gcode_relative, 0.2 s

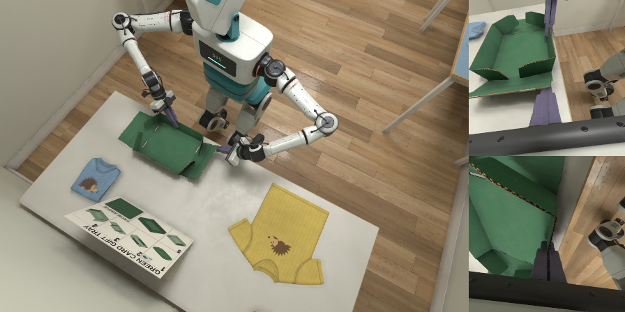R 414 -73 34, 15 54 -83, -95 -15 -27, 2. L 397 190 60, 13 -75 -65, -99 -17 0, 0. Base. Camera 748 524 1196, -30 -20 -93, -60 80 3

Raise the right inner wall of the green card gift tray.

T1 G91 G1 X0.0 Y0.0 Z0.0 A0.0 B0.0 C0.0 S0.0
T2 G91 G1 X0.4 Y-0.6 Z1.6
